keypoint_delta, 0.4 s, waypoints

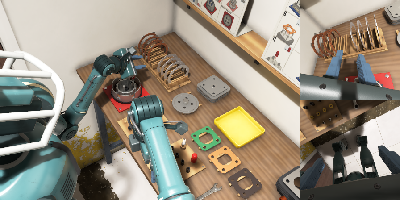R -9 759 454, 0 100 0, 32 0 -95, 110. L -42 884 981, 60 50 63, 32 57 -75, 30. Base. Camera 1047, 0 75 66, 100 0 0

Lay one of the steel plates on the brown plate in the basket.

R500500501 L574504472469494539492467517 B501500500
